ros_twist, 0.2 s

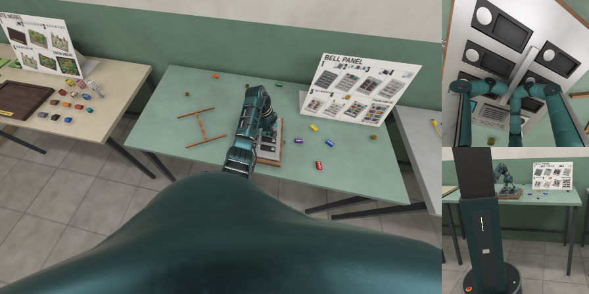R 510 -244 893, 1 6 -100, 36 93 6, 8, tips 0 -22 135, 4 2 136, -9 5 135. Base. Head -7 62. Camera 94 -8 1571, 47 -5 -88, -12 -99 0

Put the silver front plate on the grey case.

twist: {linear: {x: 0.000, y: 0.000, z: 0.000}, angular: {x: 0.00, y: 0.00, z: 0.00}}
gripper: {position: 0.009}
thumb: {thumb_x: 0.000, thumb_y: -0.007, thumb_z: 0.014}
index: {index_x: 0.024, index_y: 0.014, index_z: 0.008}
middle: {middle_x: -0.007, middle_y: 0.005, middle_z: 0.001}
cmd_vel: {linear: {x: 0.000, y: 0.000}, angular: {z: 0.00}}
head: {pan: 0.00, tilt: 0.00}
